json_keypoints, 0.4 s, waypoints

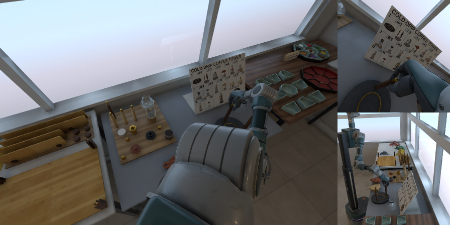R 29 -695 167, -1 1 -100, 68 -73 -2, 6, tips 12 32 125, 18 60 126, 7 45 70, -10 41 62, -22 41 55. Base. Head -61 53. Camera 85 -72 804, 29 -53 -80, -88 -48 0
{"arm": {"points": [30.4, -696.5, 287.1, 20.5, -685.5, 167.4, 38.1, -704.4, 167.0], "thumb": [12.5, 31.8, 125.0], "index": [17.7, 60.2, 125.7], "middle": [6.9, 45.0, 70.0], "ring": [-10.1, 41.3, 61.7], "little": [-22.0, 41.1, 55.5]}, "base": [0.0, 0.0, 0.000], "head": [-1.070, 0.921]}

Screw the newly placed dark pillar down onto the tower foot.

{"arm": {"points": [30.2, -696.1, 287.5, 19.0, -683.6, 167.8, 39.2, -705.2, 167.3], "thumb": [16.5, 28.4, 124.7], "index": [15.2, 64.4, 125.6], "ring": [-10.2, 41.8, 61.3], "little": [-21.5, 41.1, 55.0]}, "base": [0.2, 0.1, 0.001], "head": [-1.069, 0.921]}
